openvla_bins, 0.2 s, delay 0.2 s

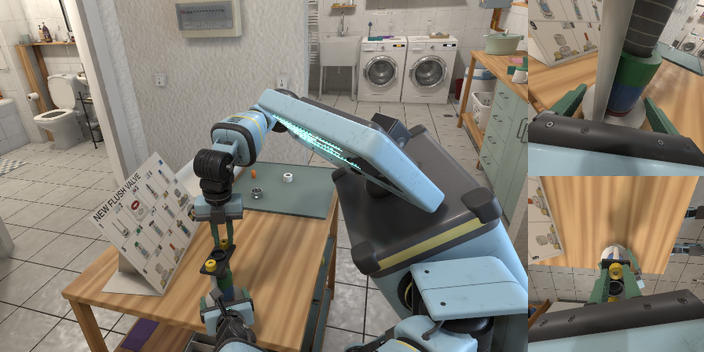R -102 161 884, 5 89 46, 100 -5 -1, 23. L -106 321 929, -22 -15 96, 97 -18 19, 99. Base. Camera 1553, -6 -88 -47

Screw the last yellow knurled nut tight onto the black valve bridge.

128 128 128 128 128 128 91 128 128 128 128 128 128 204 128 128 128
